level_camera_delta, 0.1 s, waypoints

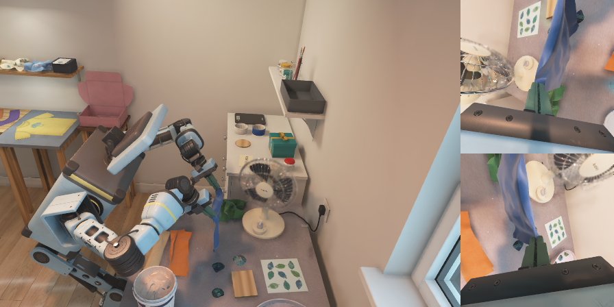R -20 895 1000, 61 77 17, 79 -62 -3, 2. L -9 897 1190, 60 77 -21, -79 62 4, 2. Base. Camera 1129, 3 52 86, 100 -6 0

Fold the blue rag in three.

R501501497500500501501 L501503499500500498501 B500500500
